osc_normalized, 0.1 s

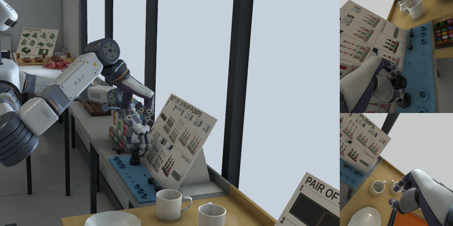R 420 -425 313, 0 1 -100, 100 0 0, 11, tips 15 28 124, 15 65 125, 7 43 74, -10 40 66, -22 39 59. L 550 -20 77, 0 0 -100, -54 84 0, 34, tips 15 -22 124, 24 -70 125, 6 -71 125, -10 -42 56, -22 -42 51. Base. Camera 37 -1600 659, 36 90 -25, 93 -37 4

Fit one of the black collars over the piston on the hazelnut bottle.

[0.000, 0.000, 0.000, 0.000, 0.000, 0.000, 0.76, 0.000, 0.000, 0.000, 0.000, 0.000, 0.000, 0.000, 0.000, 0.000, 0.000, 0.000, 0.000, 0.000, 0.000, 0.000, -0.024, 0.088, 0.106, -0.001, -0.002, 0.083, 0.62, 0.005, -0.022, -0.009, -0.006, 0.010, -0.002, 0.002, 0.013, -0.005, 0.000, 0.000, 0.000, 0.000, 0.000, 0.000, 0.000, 0.000, 0.000]
